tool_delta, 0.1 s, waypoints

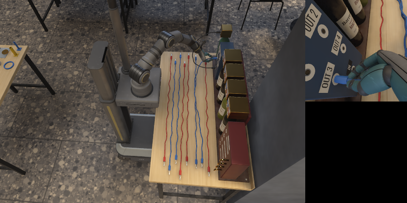R 368 1338 1191, 89 41 21, -8 57 -82, 0, tips 13 34 104, 18 48 105, 4 40 104. Base. Camera 1476, -5 85 52, 100 5 0

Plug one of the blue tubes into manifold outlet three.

R498501497500500500500t503523489i499483493m501495497 B500500500
